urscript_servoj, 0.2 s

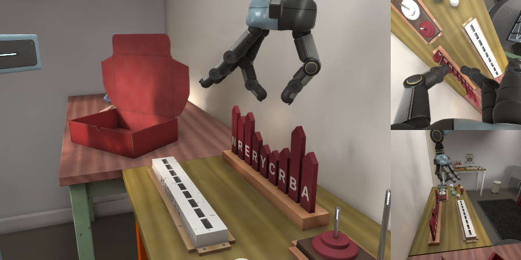R joints -2 49 40 90 -34 58 -138, 701 347 267, -7 -4 -100, -98 -18 7, 25, tips 0 -28 175, 30 120 161, 0 21 177, -30 120 161. Torso joints 661. Base. Camera 933 -273 385, -52 80 -28, 84 54 -3
servoj([-0.0395, 0.8520, 0.6898, 1.5637, -0.5904, 1.0194, -2.4145])
rq_move(213)
set_thumb([0.000, -0.028, 0.175])
set_index([0.030, 0.120, 0.161])
set_middle([0.000, 0.021, 0.177])
set_ring([-0.030, 0.120, 0.161])
set_torso([0.661])
set_base([0.000, 0.000, 0.0000])

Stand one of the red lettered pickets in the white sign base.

servoj([-0.0453, 0.8843, 0.7118, 1.5428, -0.6368, 1.0342, -2.5439])
rq_move(204)
set_thumb([0.000, -0.028, 0.176])
set_index([0.030, 0.123, 0.158])
set_middle([0.000, 0.026, 0.178])
set_ring([-0.030, 0.123, 0.158])
set_base([0.000, 0.000, -0.0003])
